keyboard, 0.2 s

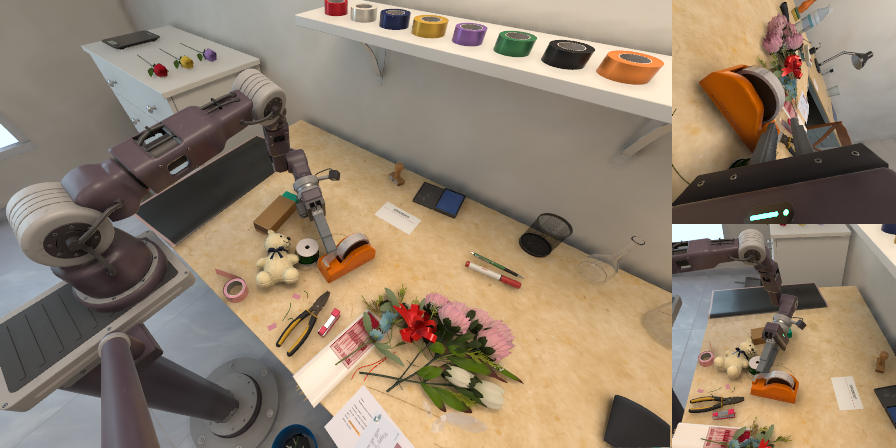R -13 547 381, 36 41 -84, 2 -90 -43, 24. Camera 632, 0 77 64, 100 0 0

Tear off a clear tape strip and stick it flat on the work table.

> d3 f4 s8
